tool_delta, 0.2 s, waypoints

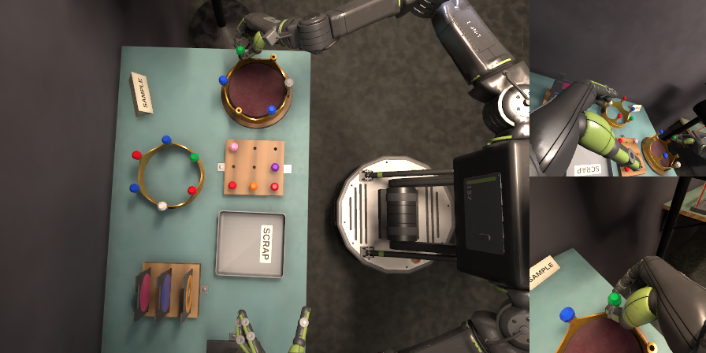R -60 921 408, -53 80 -29, -48 0 88, 8, tips 16 30 124, 16 62 125, 7 45 62, -10 43 55, -22 42 51. L 16 729 -185, -6 30 95, 100 1 6, 96, tips 15 12 123, 21 -106 124, 4 -106 125, -13 -107 122, -28 -104 102. Camera 1053, 0 100 10, 100 0 0

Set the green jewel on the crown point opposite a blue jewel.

R497500503500500500492t501516495i502485495m500500501r500500500l500500500 L500500500500500500500
